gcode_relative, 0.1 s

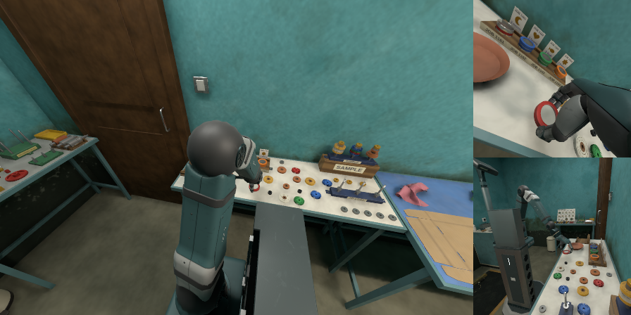R -33 -469 858, -1 -3 -100, -22 -97 3, 51, tips 15 13 124, 21 80 125, 4 79 125. Base. Head -79 39. Camera -44 89 1497, 14 -76 -63, -98 -19 0

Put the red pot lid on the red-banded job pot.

G91 G1 X13.0 Y-11.8 Z7.5 A-0.5 B0.2 C1.7 S35.9
